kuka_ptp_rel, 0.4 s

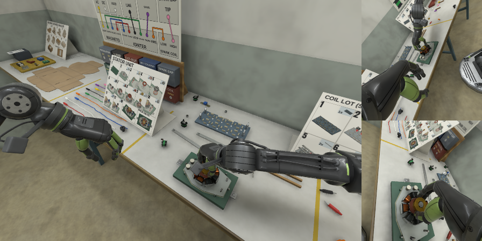R joints 75 38 -93 121 39 -68 69, 437 -48 872, 1 2 -100, 92 40 2, 36, tips 14 19 124, 24 69 125, 7 71 126, -10 42 56, -22 42 51. L joints 84 81 -75 123 111 -66 -29, 359 250 1005, -1 1 -100, -36 93 1, 33, tips 15 -23 124, 24 -70 125, 6 -71 125, -10 -40 66, -22 -39 59. Torso joints 404. Base. Head 6 41. Camera 106 11 1381, 75 7 -66, 10 -100 0

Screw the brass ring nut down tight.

R: PTP_REL {A1 7.96, A2 3.62, A3 -6.89, A4 -7.72, A5 27.39, A6 24.72, A7 -47.01}
R: GRIP(54.2)
R: SET_thumb({thumb_x -0.1, thumb_y -11.7, thumb_z 0.2})
R: SET_index({index_x -0.8, index_y 14.1, index_z 0.4})
R: SET_middle({middle_x 0.0, middle_y 12.4, middle_z 0.2})
R: SET_ring({ring_x 0.1, ring_y -2.3, ring_z 2.8})
R: SET_little({little_x -0.6, little_y 0.8, little_z 2.2})
L: PTP_REL {A1 0.00, A2 0.15, A3 0.03, A4 -0.07, A5 0.18, A6 -0.04, A7 -0.23}
L: GRIP(32.6)
